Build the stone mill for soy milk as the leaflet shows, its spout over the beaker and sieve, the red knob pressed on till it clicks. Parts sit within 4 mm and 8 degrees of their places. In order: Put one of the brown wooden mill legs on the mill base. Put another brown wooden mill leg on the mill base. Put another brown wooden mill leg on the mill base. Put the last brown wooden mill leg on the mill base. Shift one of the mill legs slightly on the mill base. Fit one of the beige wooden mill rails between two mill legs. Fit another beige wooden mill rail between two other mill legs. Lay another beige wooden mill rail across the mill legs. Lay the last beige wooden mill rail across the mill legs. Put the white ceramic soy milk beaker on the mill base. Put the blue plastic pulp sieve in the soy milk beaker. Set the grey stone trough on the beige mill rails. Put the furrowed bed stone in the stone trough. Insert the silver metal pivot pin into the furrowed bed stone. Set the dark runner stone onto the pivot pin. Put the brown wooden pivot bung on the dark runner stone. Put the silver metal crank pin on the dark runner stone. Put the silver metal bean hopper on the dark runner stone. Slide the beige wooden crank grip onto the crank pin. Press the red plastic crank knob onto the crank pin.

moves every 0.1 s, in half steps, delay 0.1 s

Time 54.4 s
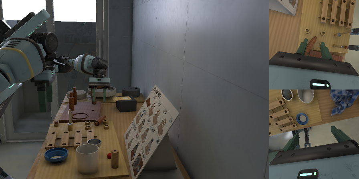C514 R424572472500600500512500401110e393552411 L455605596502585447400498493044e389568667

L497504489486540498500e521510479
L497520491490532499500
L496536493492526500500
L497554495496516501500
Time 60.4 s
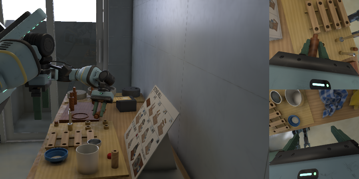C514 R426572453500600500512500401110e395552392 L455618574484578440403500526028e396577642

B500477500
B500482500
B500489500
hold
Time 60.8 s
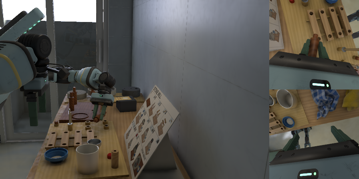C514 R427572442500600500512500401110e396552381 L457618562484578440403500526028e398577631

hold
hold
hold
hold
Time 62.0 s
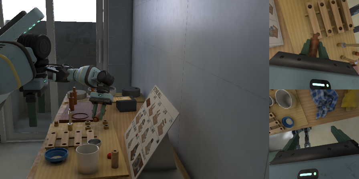C514 R427572441500600500512500401110e396552380 L455619568486585450404501528028e396575633

L485504562533508487500e482472520
L488504561533508489500e482472518
L488504561533508489500
L487504563533508489500
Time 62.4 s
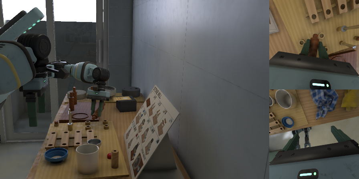C514 R427572441500600500512500401110e396552380 L452620582491596473406501534028e392570637

L484502575533508487500
L482504582533508487500
L483502576532508485500
L487502565532508485500
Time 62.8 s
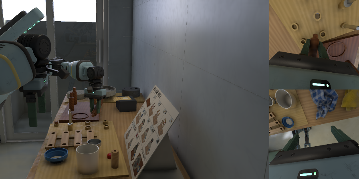C514 R427572441500600500512500401110e396552380 L448621598499600497408500540028e386567642

L490500562532508485500e469488520
L489500566532508485500e467490519
L488500569532508483500e457496525
L486500569530508482500
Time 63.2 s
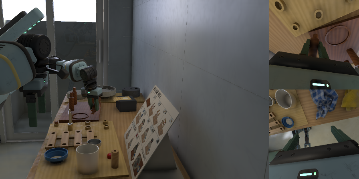C514 R427572441500600500512500401110e396552380 L446621612512597521411501546028e378565647

L489500566530508482500
L490498562530508482500
L488498561529510480500
L487496563529510480500
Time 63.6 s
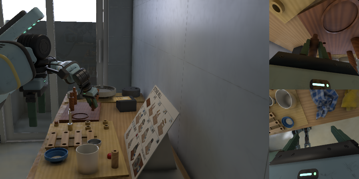C514 R427572441500600500512500401110e396552380 L443621627526587541414501552028e369566651

L487496563529508480500
L488498559529508481500
L491498552526506483500
L492502539521506485500
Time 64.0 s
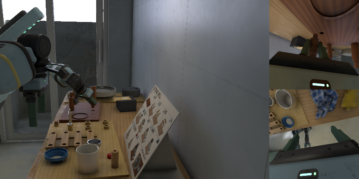C514 R427572441500600500512500401110e396552380 L440620640541572557418501558028e358569655

L497510524511504491500
L498518514
L498514506
hold
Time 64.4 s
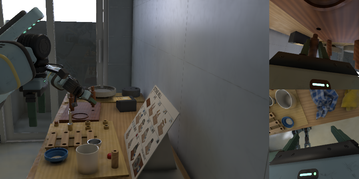C514 R427572441500600500512500401110e396552380 L439622647547563562420501560028e353570656

hold
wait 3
L502500499
hold
hold
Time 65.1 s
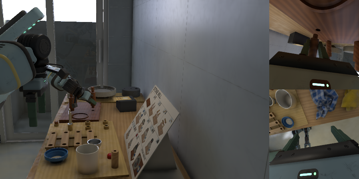C514 R427572441500600500512500401110e396552380 L439623647547563562420501560028e353570656

hold
L498502499
L498504501502500501500
L499508504
L499510504
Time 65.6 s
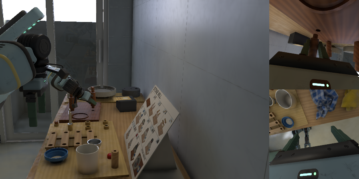C514 R427572441500600500512500401110e396552380 L439624647547563562420500560028e353571656

L499510504
L499508504502500501500
L499508502
L499510502
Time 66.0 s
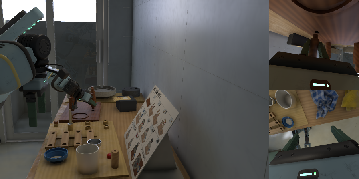C514 R427572441500600500512500401110e396552380 L438626648546562563420499560028e353571656

L498510501
L498510501
L499510502
L500512500502500501500
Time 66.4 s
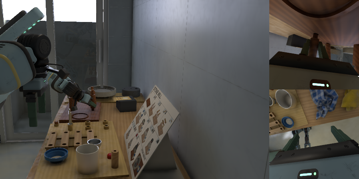C514 R427572441500600500512500401110e396552380 L438628648546562563420499560028e353572656

L500512500
L500510500
L500510500
L500510500
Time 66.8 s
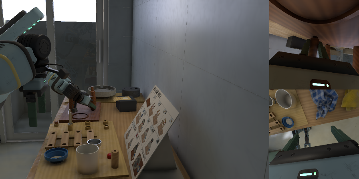C514 R427572441500600500512500401110e396552380 L438630648546562564420498560028e354572656

L500510500
L500510500
hold
L500508500
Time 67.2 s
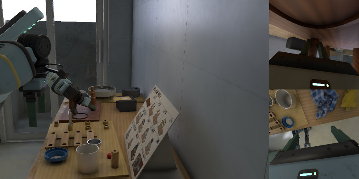C514 R427572441500600500512500401110e396552380 L438632648547561564420499560028e354573656

hold
hold
L500500500500500500500
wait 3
L502502501500500500522
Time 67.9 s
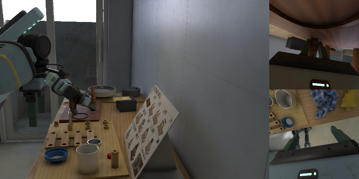C514 R427572441500600500512500401110e396552380 L438632648547561564420499560028e354573656

hold
hold
hold
L498496499
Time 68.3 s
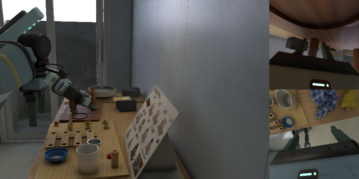C514 R427572441500600500512500401110e396552380 L438632648547561564420499560050e355573656

L498488499
L500474500
L500456500
L500436500
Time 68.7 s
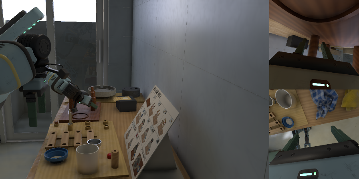C514 R427572441500600500512500401110e396552380 L438628648547561564420499560050e354572656

L500414500
L499404502499500502500
L498406506497500503500
L498420514493500504500
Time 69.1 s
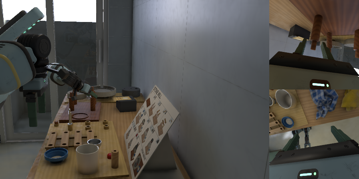C514 R427572441500600500512500401110e396552380 L438610648546562563420499560050e350569657

L496442526485498508500
L492466541477496514500
L488486561463496520500
L485496577451494525506
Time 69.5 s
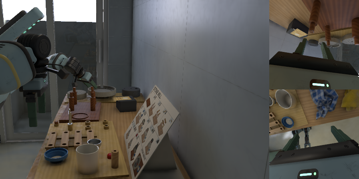C514 R427572441500600500512500401110e396552380 L437599655540574554419501559050e346566657

L482498580446494526500
L484496575447496524500
L486496569452496521500
Re500502500 L487496563454494520500e537484494
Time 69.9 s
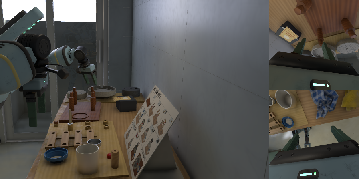C514 R427572441500600500512500401110e396552380 L433598671524595521416509554056e345564657

L487498557457494516500
L489498549462496514500
L492508533476498510500
L497516518
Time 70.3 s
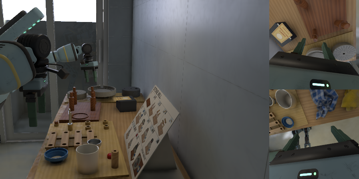C514 R427572441500600500512500401110e396552380 L430598682513599491413516547056e354561656

L498514508
hold
hold
L500510500498498499500
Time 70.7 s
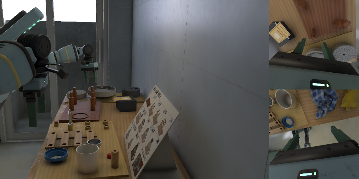C514 R427572441500600500512500401110e396552380 L430600684512599490413516547056e356562655

L502522499
L503538497498500499500
L504548493
L506552493498500499500
